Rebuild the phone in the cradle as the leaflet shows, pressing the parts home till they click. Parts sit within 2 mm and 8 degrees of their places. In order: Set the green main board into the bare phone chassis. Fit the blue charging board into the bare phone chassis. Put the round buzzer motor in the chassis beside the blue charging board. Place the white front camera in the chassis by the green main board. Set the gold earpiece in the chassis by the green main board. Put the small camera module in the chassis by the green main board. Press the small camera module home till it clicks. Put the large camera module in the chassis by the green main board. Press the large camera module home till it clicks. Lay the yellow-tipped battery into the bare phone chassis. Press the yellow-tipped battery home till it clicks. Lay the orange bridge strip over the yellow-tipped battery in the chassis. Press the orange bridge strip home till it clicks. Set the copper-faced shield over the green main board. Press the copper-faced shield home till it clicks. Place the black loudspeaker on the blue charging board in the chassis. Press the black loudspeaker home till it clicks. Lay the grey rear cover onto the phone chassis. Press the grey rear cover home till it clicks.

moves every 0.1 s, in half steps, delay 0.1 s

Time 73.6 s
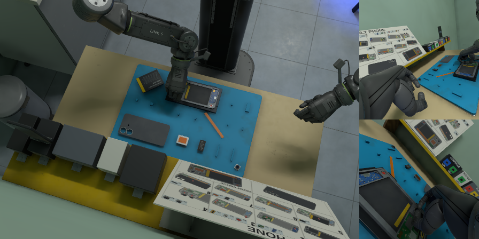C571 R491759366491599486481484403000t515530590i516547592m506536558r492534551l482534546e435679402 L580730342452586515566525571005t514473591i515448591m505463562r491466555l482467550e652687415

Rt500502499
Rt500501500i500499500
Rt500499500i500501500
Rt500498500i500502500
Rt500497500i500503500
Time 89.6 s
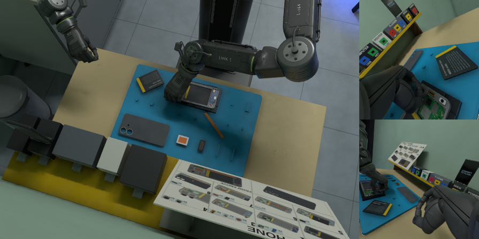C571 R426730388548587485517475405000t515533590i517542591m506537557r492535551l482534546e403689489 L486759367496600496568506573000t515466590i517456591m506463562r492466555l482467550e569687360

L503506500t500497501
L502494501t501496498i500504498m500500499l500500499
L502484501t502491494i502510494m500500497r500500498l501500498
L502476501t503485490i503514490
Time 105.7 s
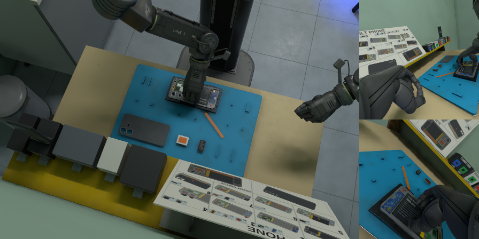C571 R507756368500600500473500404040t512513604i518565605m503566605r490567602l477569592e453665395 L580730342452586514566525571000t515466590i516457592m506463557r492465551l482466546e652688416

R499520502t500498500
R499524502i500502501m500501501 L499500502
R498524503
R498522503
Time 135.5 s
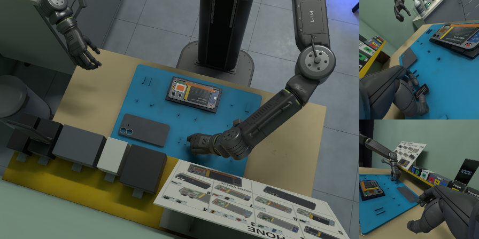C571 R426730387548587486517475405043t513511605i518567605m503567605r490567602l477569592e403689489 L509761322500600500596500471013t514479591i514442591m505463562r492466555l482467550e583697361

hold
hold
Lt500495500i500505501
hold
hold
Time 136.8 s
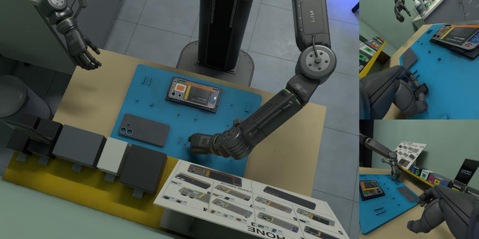C571 R426730387548587486517475405043t513511605i518567605m503567605r490567602l477569592e403689489 L509759322500600500596500471007t515476591i515448592m506463558r492466553l482467547e583696361

L516454556m500500498r500500498l500499498
L526464593
L534480619e587466514
Re498500496 L538490634t500496498r500499499e583464519
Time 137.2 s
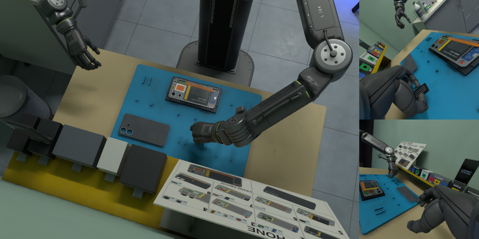C571 R425730387548587486517475405043t513511605i518567605m503567605r490567602l477569592e403689489 L511752331500600499596500472007t515476591i515448592m506463556r492466551l482466545e591690361

L539498640e576466518
L537504636e560474519
L534512624e547484517
L528520597e531490512
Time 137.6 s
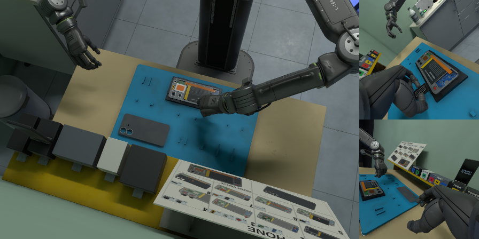C571 R426730387548587486517475405043t513511605i518567605m503567605r490567602l477569592e403689489 L517752354500600499596500472007t515476591i515448592m506463556r492465550l482466545e604684364

L518530563e514506505
L511530533e503512502
L505524514e497512498
L504514505
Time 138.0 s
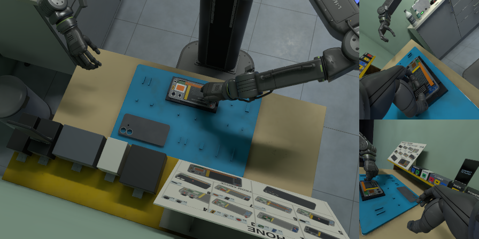C571 R426730387548587486517475405043t513511605i518567605m503567605r490567602l477569592e403689489 L519756364500600500596500471007t515476591i515448592m506463556r492465550l482466545e608683366

hold
hold
hold
hold
hold
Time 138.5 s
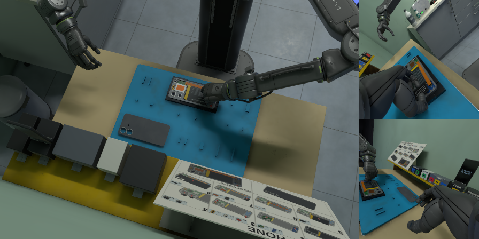C571 R426730387548587486517475405043t513511605i518567605m503567605r490567602l477569592e403689489 L519758364500600500596500471007t515476591i515448592m506463556r492465550l482466545e608684366

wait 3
L500500503501498498500
L500500503502498497500
L502502501504496495500
L502502501505496494500
L502504501505496494500
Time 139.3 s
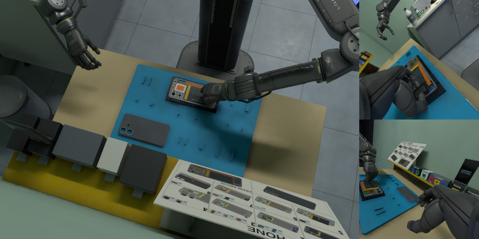C571 R426730387548587486517475405043t513511605i518567605m503567605r490567602l477569592e403689489 L519758364502600502596499473007t515476591i515448592m506463556r492465550l482466545e607684366

L500506503
L500506503
L503506502
L503504502
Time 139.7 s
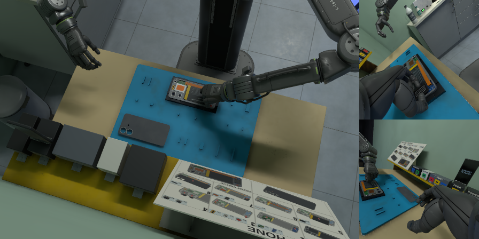C571 R426730387548587486517475405043t513511605i518567605m503567605r490567602l477569592e403689489 L519759364504600504597497474007t515476591i515448592m506463556r492465550l482466545e606684365

hold
hold
hold
hold
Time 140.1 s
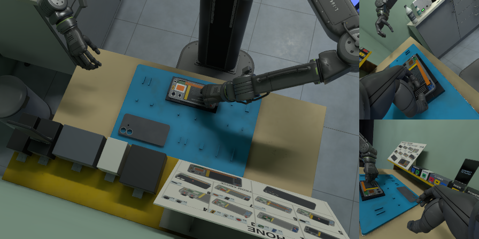C571 R426730387548587486517475405043t513511605i518567605m503567605r490567602l477569592e403689489 L519759364504600504597497474007t515476591i515448592m506463556r492465550l482466545e606684365

hold
L502498501501496498500
L502498501504492498500
hold
hold
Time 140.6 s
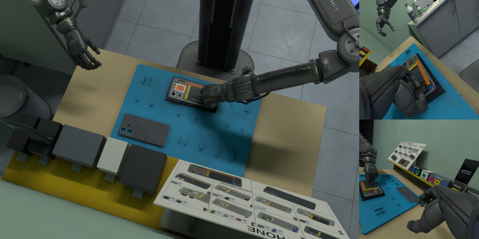C571 R426730387548587486517475405043t513511605i518567605m503567605r490567602l477569592e403689489 L519759364505600505597496476007t515476591i515448592m506463556r492465550l482466545e606684365

hold
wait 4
Lt501498499i500502499
Lt499500500i500501500
Lt500501500i500499500
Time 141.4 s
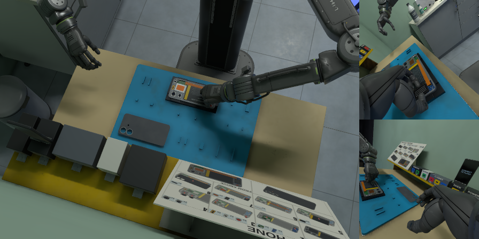C571 R426730387548587486517475405043t513511605i518567605m503567605r490567602l477569592e403689489 L519759364505600506597496477007t515476591i515448592m506463556r492465550l482466545e606684365

L502500501t500502500i500498500
Lt500503500i500497500
Lt500501500i499496500m500500502r500500502l500500501
Lm500500503r500501502l500501502
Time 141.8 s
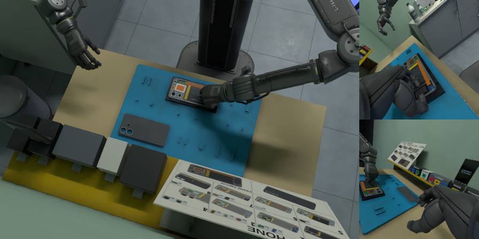C571 R426730387548587486517475405043t513511605i518567605m503567605r490567602l477569592e403689489 L519759364505600506597496477011t514478591i515446592m506463556r492465550l482466545e606684365

Lm500500503r500501502
L502494501i500498500r500500502
L502482501r500500501l500500501
L502478501m500500501r500500501l500500501
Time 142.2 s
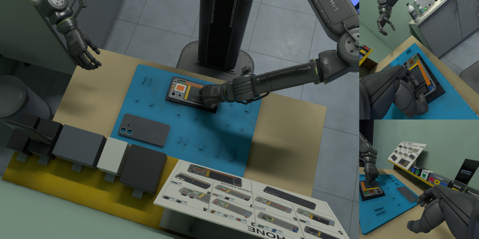C571 R426730387548587486517475405043t513511605i518567605m503567605r490567602l477569592e403689489 L519759364505600506597496477012t514478591i514443592m506463559r492466552l482467547e606684365

Li500501500m500500502r500500502l500500501
L503492502m500500502l500500501
Lm500500502l500500501
Lr500500501l501500502
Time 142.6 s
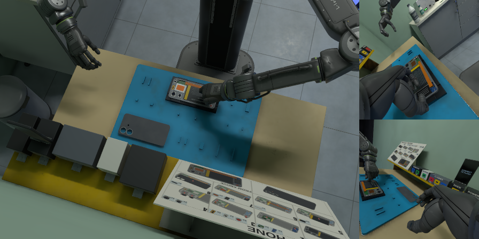C571 R426730387548587486517475405043t513511605i518567605m503567605r490567602l477569592e403689489 L519756364505600506597496477011t514478591i515444592m506463561r492466554l482467548e606683365

Ll500500501
Lt500497500i500503500m500500501l500500501
L502500501499500504500t500495500i500505500
L502502501497500508500i500505500
L504504501496500512500i501506500
L504506501493500512500i501506500
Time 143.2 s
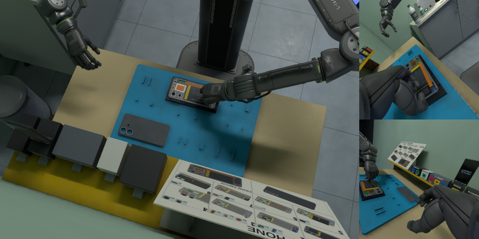C571 R425730387548587486517475405043t513511605i518567605m503567605r490567602l477569592e403689489 L519757364504600505597498477005t514474591i515448592m506463562r492466555l482467550e607683366

L504506501495500514500t500499500i501506500
L504506501495500511500t500498500i501506500
L502510501t500497500i500505499
L502514501t500496500i500503499
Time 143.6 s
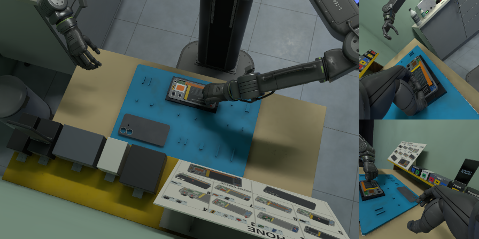C571 R426730387548587486517475405043t513511605i518567605m503567605r490567602l477569592e403689489 L519758364496600502597504477000t514472591i516455592m506463562r492466555l482467550e610685367

L502516501t500495499
L502518501t500495500
L503520502
L503524502t500497501
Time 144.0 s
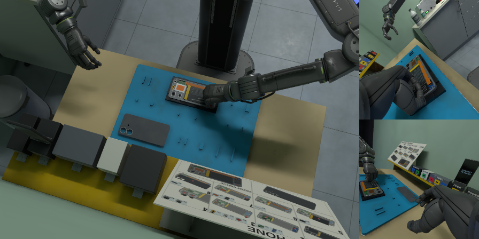C571 R426730388548587486517475405043t513511605i518567605m503567605r490567602l477569592e403689489 L519759364495600501597505477000t514467590i516458591m506463562r492466555l482467550e610686367

hold
hold
L502510501
L502496501e498492499
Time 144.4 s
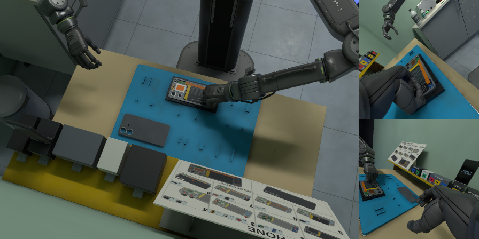C571 R426730388548587485517475405043t513511605i518567605m503567605r490567602l477569592e403688488 L519760364495600501597505478000t514467589i516457590m506463562r492466555l482467550e610687367

L502484501t500500501e504486501
L500476503t501496498i501504498m500500499e504482501
L502476504t502489493i502511493m500500497r500500498l501500498e506486502
Lt503484489i504515488
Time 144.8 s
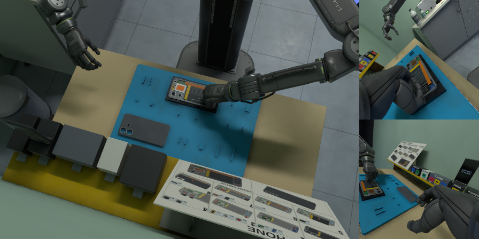C571 R425730387548587486517475405043t513511605i518567605m503567605r490567602l477569592e403689489 L519758364495600501597505477000t514466590i516457592m506463562r492466555l482467550e610685367

Li503514490m500500497r500500497
Lm500500497l500500498
Lr500500498l500500498
Lt503484490m500500497r500500498
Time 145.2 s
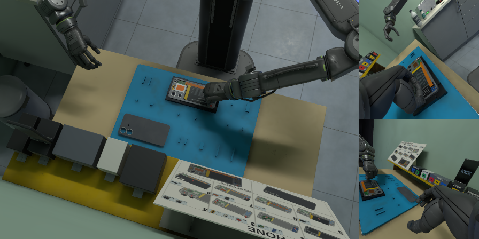C571 R426730388548587486517475405043t513511605i518567605m503567605r490567602l477569592e403689489 L519756364495600501597505477000t514466590i516458591m506463559r492466552l482467547e611684367

R509500494502502501500t500495500i500505500m500506500r500506500l500506500 L502490501t503486491i503513491r499500498l500500498
R519504481504504505500t500489500i500511500m500511500r500511500l500510498 L502470501t502491495i502508495m500500497r499500498
R532512459510510510500t500484500i500516500m500516500r500516500l500513496 L511448498500496503500t501496498i501503498r500500498l500499498
R549522437515516516500t500483499i500514500m500517500r500517500l500513495 L529430491502488507500t501499499i501501499m500500498r500499498
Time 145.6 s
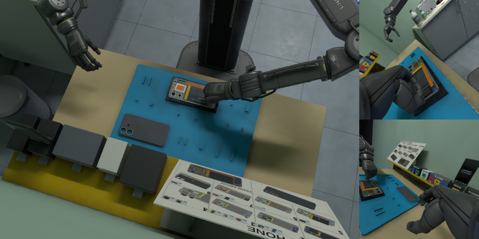C571 R426730386547587486516476404051t513508605i518571606m503572606r490572602l477574592e403688488 L519755364495600501597505477000t514466590i516458591m506463556r492466550l482467545e611684367

R564530416519524521500i500509499 L559430481506474512500m500499499r500499499
R575532404518526526500i500506499 L592440468511460518500i500501499m500500501r500499500l500500501e610490573
R581532396517528527500l500502499e494460345 L618456460516448522500m500500502r500499501e624506595
R583532393516530529500 L630462454518444523500t500499499r500500502
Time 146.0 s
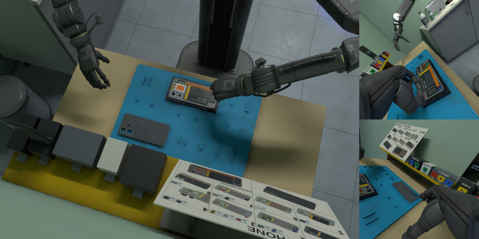C571 R435735374536593491507487401081t513491604i518585606m503588606r490589602l476586586e400683473 L526744361490599503599511489000t514467590i517457591m506463554r492465549l482466544e622681374

R583534393514532528500 L633466453521442523500m500500502
R582532391512532528500 L634466452523442522500l501500501
R580534390510532530500 L633468453526442522500
R580534390510532530500e584494321 L633468453528442523500
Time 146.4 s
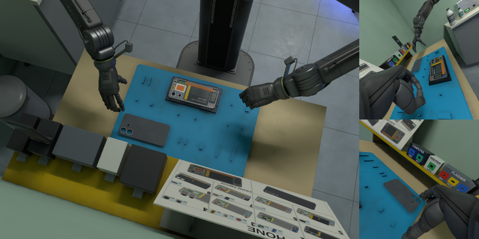C571 R448741357520598496492497400081t513491604i518587605m503589606r490589602l476587586e403678445 L548738353474596508594523524000t514467590i517457591m506463556r492465550l482466545e641684393

R574542403509530529500e592502340 L629470456529444521500
R561550420505524524500 L623470456529448518500
R541552448503518517500 L606474463527456514500
R520548473 L579478473522466511500
